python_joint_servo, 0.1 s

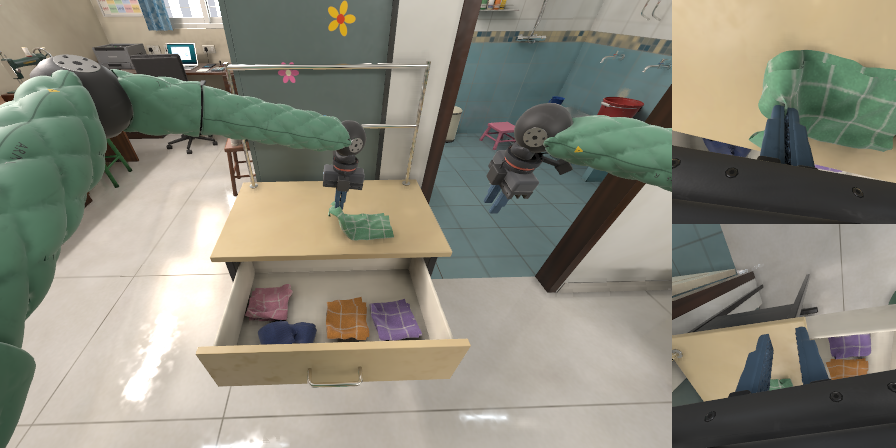R joints 95 70 -92 118 -96 84 -43, 705 -391 972, 20 1 -98, -98 -3 -20, 25. L joints 103 19 -114 89 100 -77 67, 821 -11 885, 0 11 -99, 0 -99 -11, 2. Torso joints 596. Base. Head 0 39. Camera 149 -4 1366, 77 0 -64, 0 -100 0
right.servo_j([1.659, 1.216, -1.598, 2.058, -1.673, 1.462, -0.751])
right.gripper.move(0.025)
left.servo_j([1.804, 0.332, -1.985, 1.562, 1.753, -1.341, 1.165])
left.gripper.move(0.002)
torso.move(0.596)
base.move(0.000, 0.000, 0.000)
head.move(0.002, 0.680)

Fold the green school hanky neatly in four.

left.servo_j([1.812, 0.296, -1.990, 1.539, 1.758, -1.380, 1.184])
left.gripper.move(0.004)
